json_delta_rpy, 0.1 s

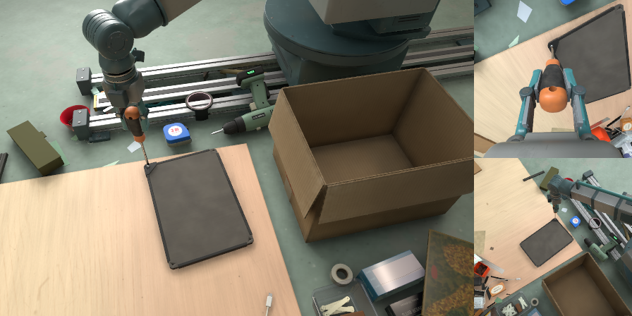R 610 288 190, 0 0 -100, -94 33 0, 31. Base. Camera 513 907 785, -14 -61 -78, -98 22 1

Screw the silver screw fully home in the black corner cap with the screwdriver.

{"arm": {"position": {"x": -0.1, "y": -0.8, "z": 0.4}, "rotation": {"roll": 0.2, "pitch": -0.1, "yaw": 11.6}, "grip": 0.26}}
